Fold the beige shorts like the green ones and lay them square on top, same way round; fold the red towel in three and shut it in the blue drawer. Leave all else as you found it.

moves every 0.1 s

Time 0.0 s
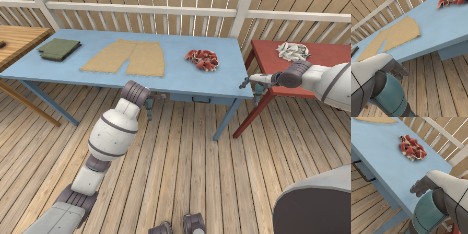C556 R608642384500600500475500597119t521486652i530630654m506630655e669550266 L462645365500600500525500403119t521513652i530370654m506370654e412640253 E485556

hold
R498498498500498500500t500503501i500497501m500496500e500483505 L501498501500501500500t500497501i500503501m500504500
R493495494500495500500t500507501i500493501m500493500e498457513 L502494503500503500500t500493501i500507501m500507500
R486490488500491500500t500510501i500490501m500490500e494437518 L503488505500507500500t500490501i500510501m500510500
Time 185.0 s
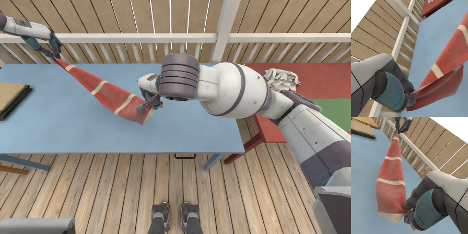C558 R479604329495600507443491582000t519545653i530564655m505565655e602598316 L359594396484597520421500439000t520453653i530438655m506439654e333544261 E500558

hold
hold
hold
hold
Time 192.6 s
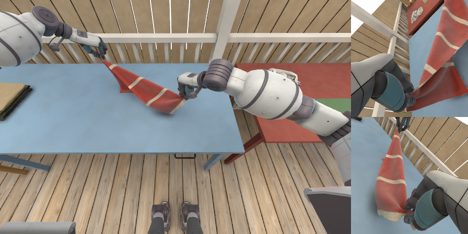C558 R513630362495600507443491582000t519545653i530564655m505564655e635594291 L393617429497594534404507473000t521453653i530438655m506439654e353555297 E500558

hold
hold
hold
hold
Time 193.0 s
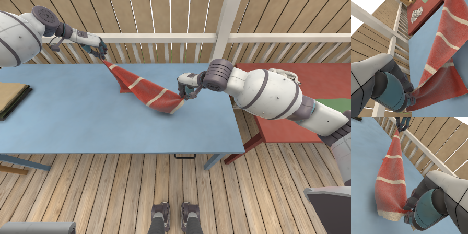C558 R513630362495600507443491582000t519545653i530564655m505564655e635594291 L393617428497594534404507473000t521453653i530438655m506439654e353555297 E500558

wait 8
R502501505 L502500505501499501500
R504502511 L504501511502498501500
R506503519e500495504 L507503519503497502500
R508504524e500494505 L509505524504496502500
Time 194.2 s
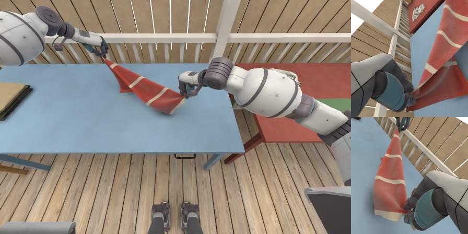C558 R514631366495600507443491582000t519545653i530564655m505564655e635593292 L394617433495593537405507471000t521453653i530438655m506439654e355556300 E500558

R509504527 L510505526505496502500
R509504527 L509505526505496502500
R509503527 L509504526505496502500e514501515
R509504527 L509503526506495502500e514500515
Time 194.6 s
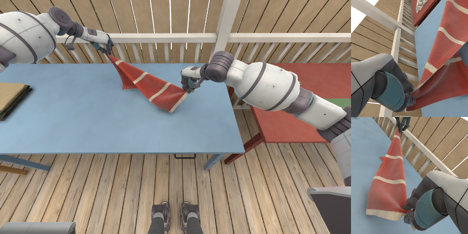C558 R518633377495600507443492582000t519545653i530564655m505564655e634591294 L398619443491590542406506466000t521453653i530438655m506439654e361557306 E500558

R509505526 L509504526506495502500e514502514
R509505525 L509505525505496502500e515504514
R507504521 L508505520504497502500
R505502516 L505503515503497501500
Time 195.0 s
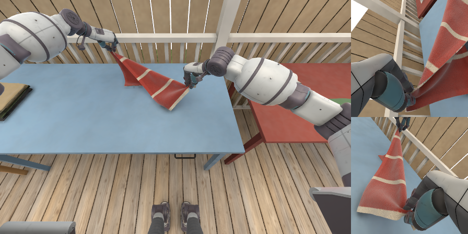C558 R521635387495600507443492582000t519545653i530564655m505564655e633591296 L401621453486587547408506461000t521453653i530438655m506439654e367558312 E500558

R503499508 L503500508
R501500501
L500500499501500501500
hold
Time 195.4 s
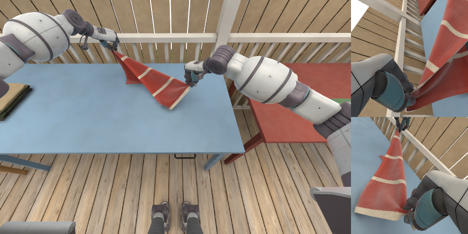C558 R522635389495600507443491582000t519545653i530564655m505564655e632590297 L402621456485587548409507460000t521453653i530438655m506439654e369559313 E500558

hold
hold
hold
L499499500
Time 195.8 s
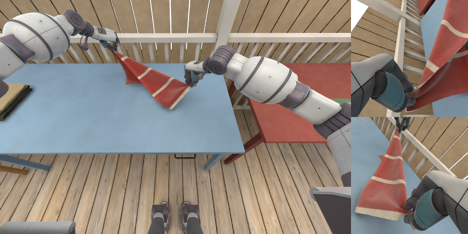C558 R522635389495600507443491582000t519545653i530564655m505564655e632591297 L402621456485586548409507460000t521453653i530438655m506439654e368558313 E500558

L498499500
hold
hold
hold
L500500500
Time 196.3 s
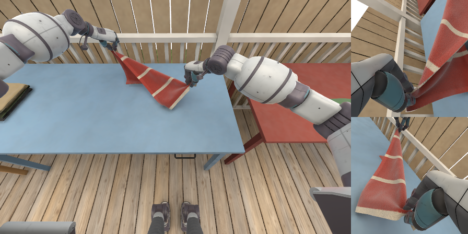C558 R522635389495600507443491582000t519545653i530564655m505564655e632591297 L402621456485586548409507460000t521453653i530438655m506439654e368559313 E500558

hold
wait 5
B503499500
B513495500
B528490501
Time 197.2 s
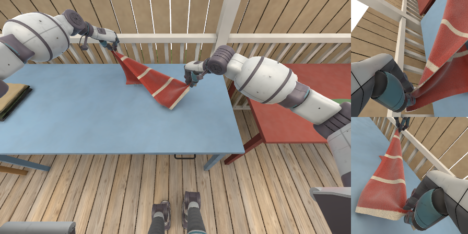C558 R522634389495600508443491582000t519545653i530564655m505565655e633591298 L402620456485586549409507460000t521453653i530438655m506439654e369559314 E500558

B541486501
B547484501
B543484500
B531488500
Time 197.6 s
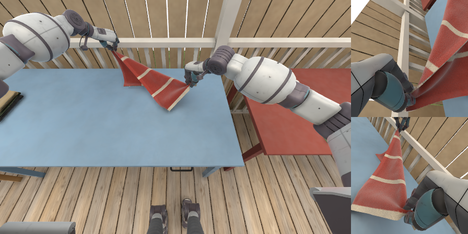C558 R522636388495600507443492582000t519545653i530564655m505565655e632590295 L402622455485587548409506460000t521453653i530438655m506439654e368558311 E500558

B514495500
hold
hold
hold
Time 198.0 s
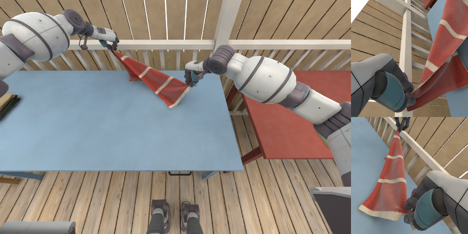C558 R522634389495600507443491582000t519545653i530564655m505564655e633591298 L401620456485586548409507460000t521453653i530438655m506439654e369558314 E500558

hold
hold
hold
hold
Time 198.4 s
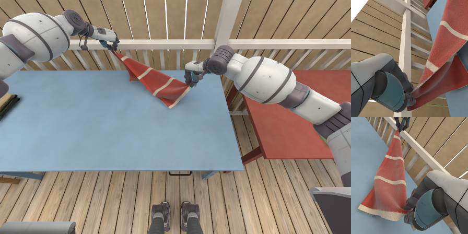C558 R522635388495600507443491582000t519545653i530564655m505564655e632590296 L402621455485586548409506460000t521453653i530438655m506439654e368558312 E500558

hold
hold
hold
hold
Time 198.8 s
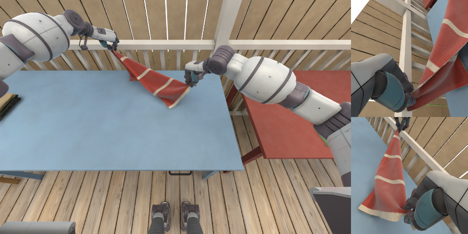C558 R522635389495600507443491582000t519545653i530564655m505564655e633591297 L402621456485586548409507460000t521453653i530438655m506439654e368559313 E500558

hold
hold
hold
hold
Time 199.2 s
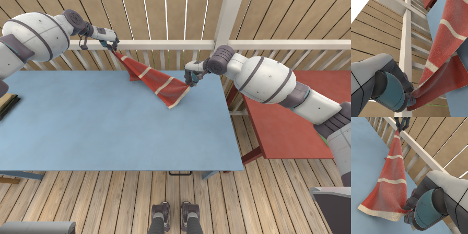C558 R522635389495600507443491582000t519545653i530564655m505564655e632590297 L402621456485586548409507460000t521453653i530438655m506439654e368559313 E500558

L500500500
hold
hold
R500499500
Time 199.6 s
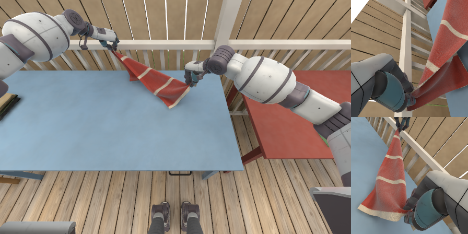C558 R522635389495600507443491582000t519545653i530564655m505564655e632591296 L402621455485586548409507460000t521453653i530438655m506439654e368558313 E500558

hold
hold
hold
hold
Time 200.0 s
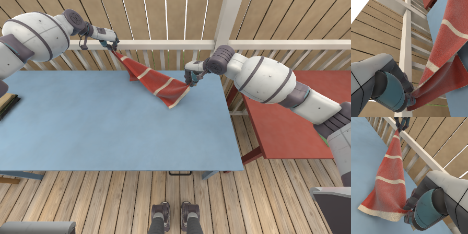C558 R522635389495600507443491582000t519545653i530564655m505564655e632590297 L402621456485586548409507460000t521453653i530438655m506439654e368558313 E500558

hold
hold
hold
hold
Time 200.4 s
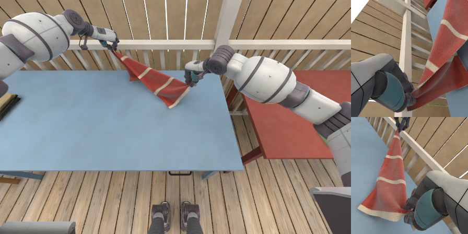C558 R522635389495600507443491582000t519545653i530564655m505564655e632590297 L402621456485586548409507460000t521453653i530438655m506439654e368558313 E500558

hold
hold
hold
hold
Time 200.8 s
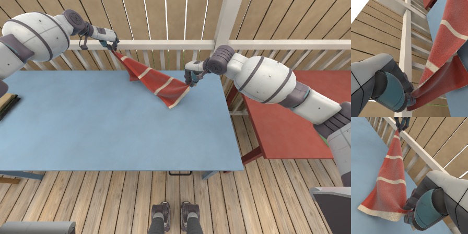C558 R522635389495600507443491582000t519545653i530564655m505564655e632590297 L402621456485586548409507460000t521453653i530438655m506439654e368558313 E500558

hold
hold
hold
R507503501500502500500 L505506501
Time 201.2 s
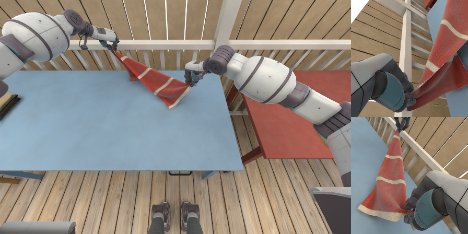C558 R522635389495600507443491582000t519545653i530564655m505564655e632590297 L402621456485586548409507460000t521453653i530438655m506439654e368558313 E500558

R514507502500504500500 L511513502499499500500
R523513504500507500500 L519523502498499500500
R529517506500510500500 L525527503498498500500
R531520505500511500500 L527532503498498500500
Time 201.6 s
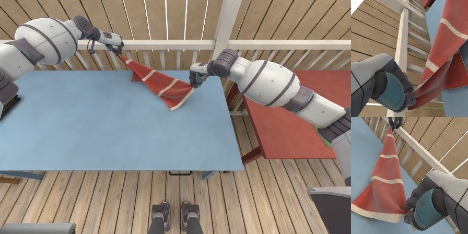C558 R530639390496600507451491587000t518545653i530564655m505565655e636592292 L408629456485587546409506458000t521453653i530438655m506439654e372562315 E500558

R529521505500511500500 L527533503498498500500e517510511
R527523504500510500500 L526532503498498500500e517509511
R525525504500510500500 L526530503499498500500e518510512
R523528503500510499500 L526533502498498500500
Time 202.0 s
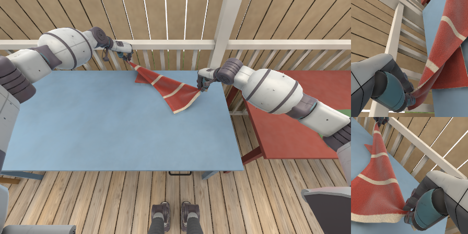C558 R541649392496600507464492593000t518545653i530564655m505565655e638595286 L419642457483589543411505456000t521453653i530438655m506439654e379566320 E500558

R522527503501510499500 L526531503498498500500
R517524502501509500500 L522526503
R512519501500506500500 L516518502499499500500
R505509501500503500500 L508508501
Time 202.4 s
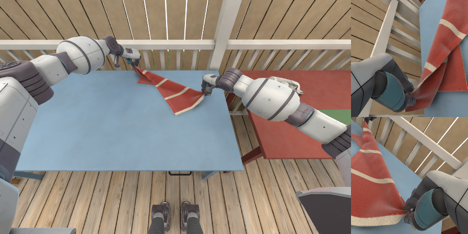C558 R549658393497600508475491597000t518545653i530564655m505565655e638599282 L428653458483590540411504454000t521453653i530438655m506439654e387571323 E500558

hold
R499501499
hold
hold
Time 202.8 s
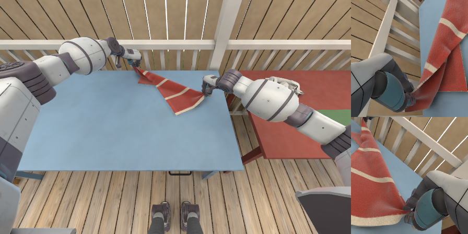C558 R549659393498600508476491597000t518545653i530564655m505565655e639599282 L429654458483590540412504454000t521453653i530438655m506439654e388572323 E500558

hold
hold
hold
Lt505465484i498524488m500509494
Lt503482492i500507496m500496498
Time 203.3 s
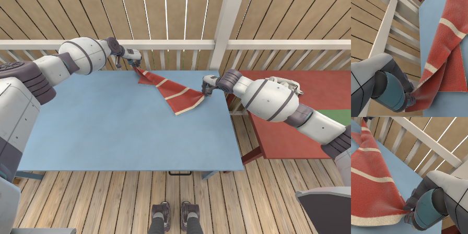C558 R549659393498600508476491597000t518545653i530564655m505565655e638599282 L429654458483590540411504454000t521453653i530438655m506439654e388572323 E500558

Lt501511500i500482501m500478501
Lt500528501i499471500m501472501
Lt501532501i499468499m500476501
Lt500522500m500482500
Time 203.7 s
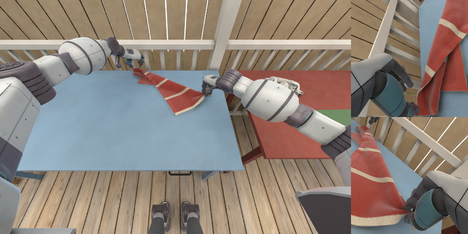C558 R549659393498600508476491597000t518545653i530564655m505565655e638599282 L429654458483590540412504454048t521478654i530408655m506411654e388572323 E500558

Lt500507499i500492499m500491500
Li500499500
Lt500498500
Lt500499500
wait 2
L499499499
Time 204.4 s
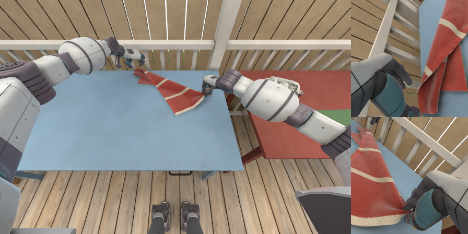C558 R549659393498600508476491597000t518545653i530564655m505565655e638599282 L429654458483590540412504454055t521480653i530404654m506404654e388572323 E500558

L498495497499498500500
L496490495498496499500
L494484493497495498500
L493482490496493497500e484479496
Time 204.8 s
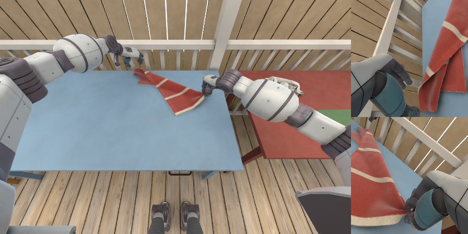C558 R549659393497600508476491597000t518545653i530564655m505565655e638599282 L427650456482591537414504449055t521480653i530404654m506404654e384568322 E500558

L494478487495491497500
L496478483495490497500
L499480478495488496500
L502484473496486495500
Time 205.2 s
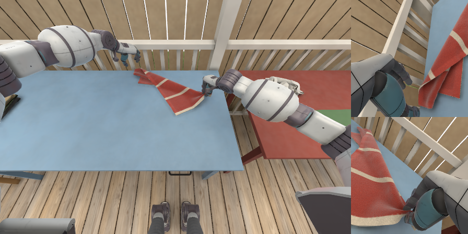C558 R549659393497600508476491597000t518545653i530564655m505565655e638599282 L426641448481594528424504435055t521480653i530404654m506404654e376558319 E500558

L507486469496486495500
L512487466496486495500
L516488464496486495500e481481485
L518489462496485495500
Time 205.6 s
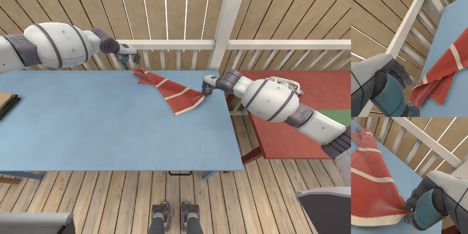C558 R549659393497600508476491597000t518545653i530564655m505565655e639599282 L431636433483596520439505421055t521480653i530404654m506404654e367549313 E500558

L520490461496485495500
L519492465496487496500
L511496480
L504498494499497499500
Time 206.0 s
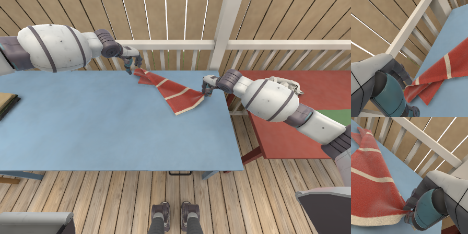C558 R549659393497600508476491597000t518545653i530564655m505565655e638599282 L437633422484598514451505413055t521480653i530404654m506404654e362548308 E500558

hold
hold
hold
L500500500
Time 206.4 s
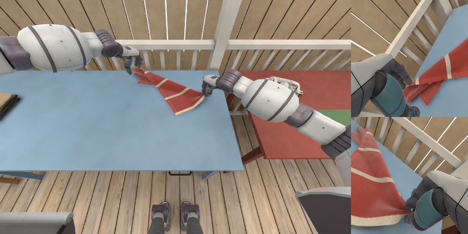C558 R549659393498600508476491597000t518545653i530564655m505565655e638599282 L437633422485598514451505413055t521480653i530404654m506404654e362548308 E500558

L502500498
R500500500500499500500 L508501495499498499500
R500500500500496500500e503494502 L515501489499495498500
R501500500500494500500e505491502 L524502483500491498500e503504503
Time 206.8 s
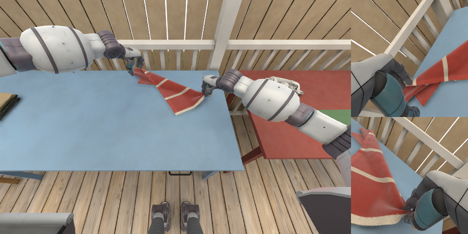C558 R549659393497600508473491596000t518545653i530564655m505565655e639598282 L441634418486598512456505410055t521480653i530404654m506404654e362548308 E500558

R501499500500492500500 L531503477500488498500e506506505
R501500500500490500500 L539505472499486497500e510511508
R501500500500489500500 L542508469499484496500e513515510
R500501500500489500500 L544511469499483496500e516517513
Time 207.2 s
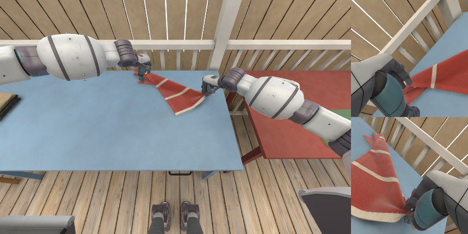C558 R549660393497600508460491591000t518545653i530564655m505565655e641595283 L457636407489599509476506403055t521480653i530404654m506404654e365553311 E500558

R500500500500489500500 L543512470499483496500e520518515
R500500501500489500500 L542513471499484496500e523519516
R501499501500489501500 L541514470499484497500e525520517
R500501500500488501500 L541516470499484497500e528522518
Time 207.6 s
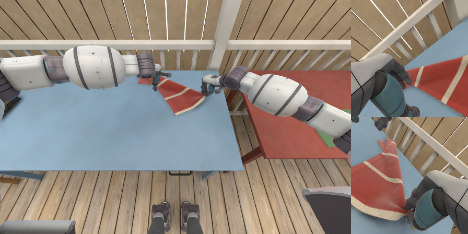C558 R549660393495600507446491584000t519545653i530564655m505565655e642591284 L474642394493600505499505400055t521480653i530404654m506404654e374560317 E500558

R500500500500488500500 L540517471500485497500e531524517
R500499501500489500500 L540519472500486498500e534524516
R500500500499489500500 L539523471500486498500e537527515
R500501500499489500500 L538528471500486498500e539531513
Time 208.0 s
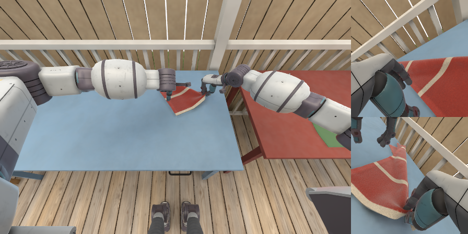C558 R549660393495600506433492574000t519545653i530564655m505564655e643588286 L490650383496600504521505402055t521480653i530404654m506404654e387571323 E500558

R500500500500489501500 L536528473501486498500e539532511
R499499500500490501500 L533527476500488498500e537530508
R500500500500491500500 L528524480500490499500e532527505
R500500500500493500500 L520518486500492499500e525520502
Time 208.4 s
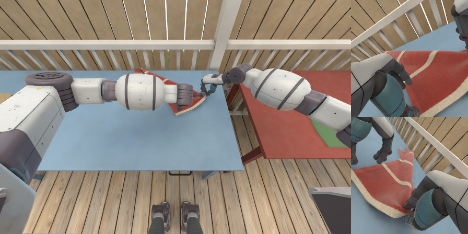C558 R549660393493600506423491564000t519545653i530564655m505564655e642587288 L502661373497600504537505407055t521480653i530404654m506404654e401583326 E500558

R500500500500496500500 L513513490500494499500e517513501
L506506495
hold
hold
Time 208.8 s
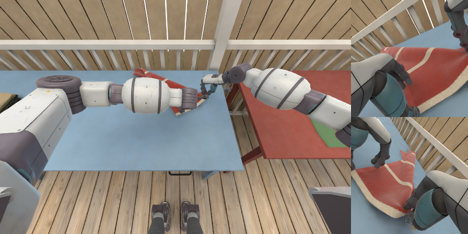C558 R549660393493600506422491562000t519545653i530564655m505564655e642587288 L505663371498600504540505409055t521480653i530404654m506404654e406587327 E500558

hold
R500500500500499500500 L500501500
hold
R500500500 L500504499
L500507499
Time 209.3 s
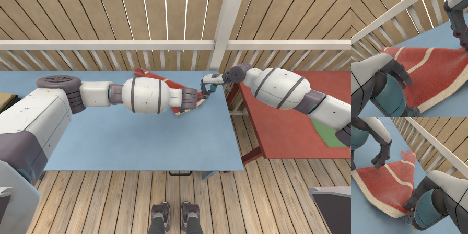C558 R549660393493600506422491561000t519545653i530564655m505564655e642587288 L505664371498600504540505409055t521480653i530404654m506404654e406587326 E500558

L500512498500499500500
L501514498
L501515498
L501514498
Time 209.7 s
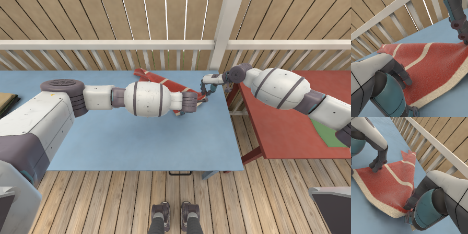C558 R549660393493600506422491561000t519545653i530564655m505564655e642587288 L505669370498600504541505409055t521480653i530404654m506404654e407590325 E500558

L500511499500499500500
L500508499
hold
hold
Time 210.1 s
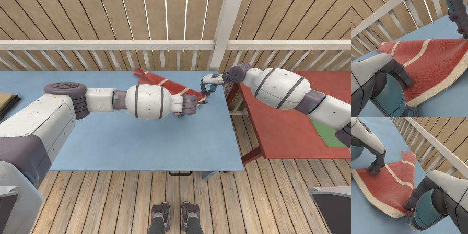C558 R549660393493600506422491561000t519545653i530564655m505564655e642586288 L505672370498600504542505409055t521480653i530404654m506404654e408592325 E500558

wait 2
L500502500t500498500i500502500m500502500
L500503501t500496500i500504500m500505500e501498502
L499503502i500504500
L498503503i500504500m500505500
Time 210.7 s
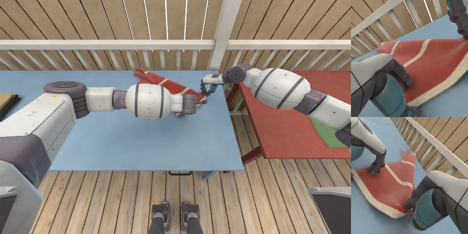C558 R549660393493600506422491561000t519545653i530564655m505564655e642587288 L505672371498600504542504409052t521480653i530407654m506408654e408591325 E500558

L498503504t501495500i500504500m500505500
L498503504i500504500m500505500
L498503504502500501500i500504500m500505500
L498503503t501495500i500504500m500505500
